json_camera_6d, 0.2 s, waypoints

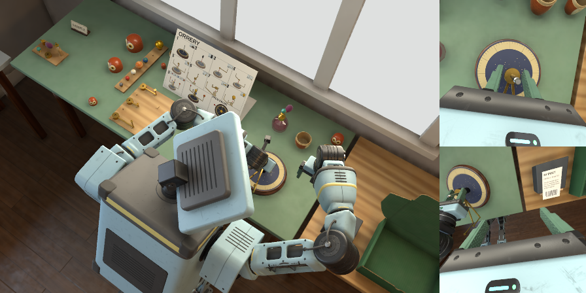R 333 131 1450, -3 48 88, 82 51 -25, 110. L 189 65 1704, 28 12 95, 78 55 -30, 41. Base. Camera 1635, 2 -47 -88
{"right": {"position": [0.333, 0.131, 1.450], "rotation": [0.568, -0.714, 0.408, 0.822, 0.509, -0.254], "gripper": 0.110}, "left": {"position": [0.189, 0.065, 1.704], "rotation": [0.562, -0.825, -0.060, 0.780, 0.552, -0.295], "gripper": 0.041}, "base": [0.000, 0.000, 0.000]}

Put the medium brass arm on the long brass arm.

{"right": {"position": [0.333, 0.131, 1.450], "rotation": [0.568, -0.721, 0.397, 0.823, 0.508, -0.254], "gripper": 0.110}, "left": {"position": [0.187, 0.030, 1.643], "rotation": [0.561, -0.826, -0.058, 0.780, 0.551, -0.296], "gripper": 0.041}, "base": [0.000, 0.000, 0.000]}
